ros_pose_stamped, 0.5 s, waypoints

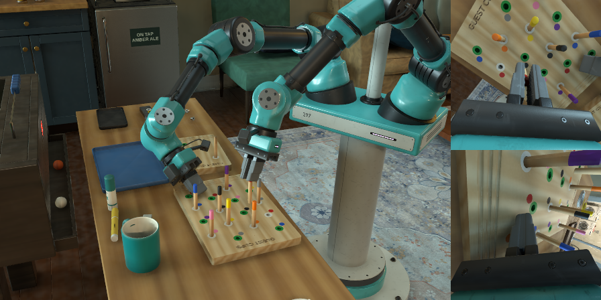R 794 -116 35, 0 77 -64, 0 64 77, 0. L 770 29 121, 42 0 -91, -2 -100 0, 8. Camera 1605 619 709, -70 -56 -45, -62 78 0
right_pose: {position: {x: 0.7938, y: -0.1162, z: 0.0346}, orientation: {x: -0.001, y: -0.905, z: -0.426, w: 0.000}}
right_gripper: {position: 0.0000}
left_pose: {position: {x: 0.7698, y: 0.0295, z: 0.1212}, orientation: {x: 0.977, y: -0.009, z: 0.215, w: 0.000}}
left_gripper: {position: 0.0083}

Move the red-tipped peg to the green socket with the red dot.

right_pose: {position: {x: 0.7938, y: -0.1163, z: 0.0297}, orientation: {x: -0.001, y: -0.907, z: -0.422, w: 0.000}}
right_gripper: {position: 0.0001}
left_pose: {position: {x: 0.7878, y: -0.0636, z: 0.1147}, orientation: {x: 0.976, y: -0.022, z: 0.215, w: 0.004}}
left_gripper: {position: 0.0004}
